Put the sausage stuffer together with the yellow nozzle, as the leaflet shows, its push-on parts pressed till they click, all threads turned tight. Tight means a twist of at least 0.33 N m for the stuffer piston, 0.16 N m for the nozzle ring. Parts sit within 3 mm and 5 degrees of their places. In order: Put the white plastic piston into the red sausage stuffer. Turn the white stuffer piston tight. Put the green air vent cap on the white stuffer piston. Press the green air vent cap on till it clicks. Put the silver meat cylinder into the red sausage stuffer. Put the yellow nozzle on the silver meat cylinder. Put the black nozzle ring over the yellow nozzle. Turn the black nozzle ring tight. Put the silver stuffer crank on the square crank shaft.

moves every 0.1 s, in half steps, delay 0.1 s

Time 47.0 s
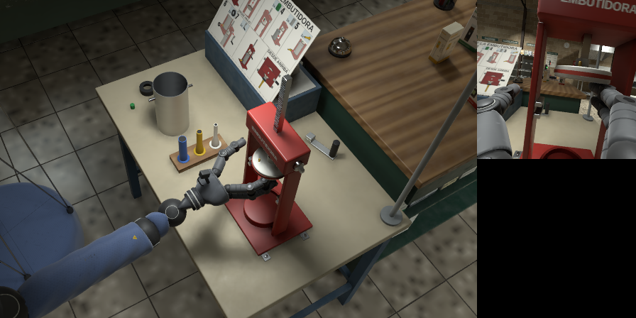C555 R523791451584480551550492414133t500420677i515573679m485579678e386760334

R509490600e543520558
R470490587e523516536
R437490558i500488505e501508506
R424492509i500482506e478498474
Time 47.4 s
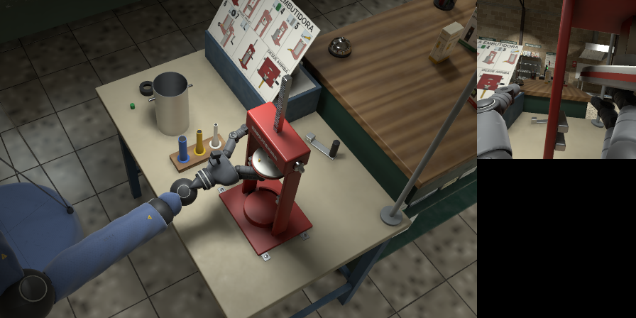C555 R527791467585479549549493413146t500420677i515598672m485579678e394765344

R426492460i500479507e459486447
R448492454i500482505
R476492478i500488502
hold
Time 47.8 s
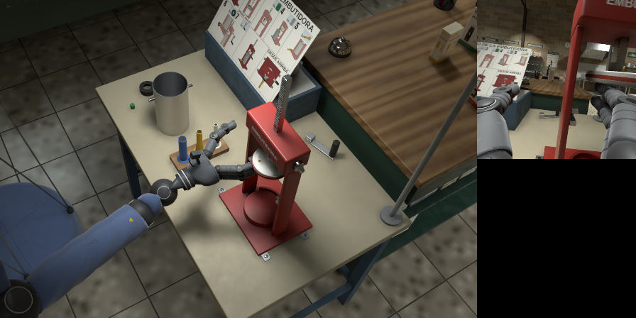C555 R513791464584480551550493414136t500420677i515578679m485579678e388764337

R494492503
Ri500496501
R473498484
R446508459
